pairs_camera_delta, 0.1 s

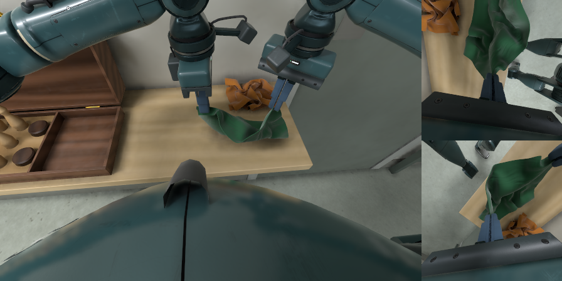R 139 -80 413, -7 59 80, -87 -43 24, 2. L -14 -74 405, 10 56 82, -1 82 -57, 2. Base. Head -5 55. Camera 1307, 0 -57 -82

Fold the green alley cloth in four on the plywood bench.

R: position x=-16 y=-16 z=-17 rotation rx=+0.3 ry=+0.3 rz=+3.1 grip=+2 | L: position x=-22 y=-16 z=-17 rotation rx=+0.5 ry=+0.9 rz=+0.5 grip=-2
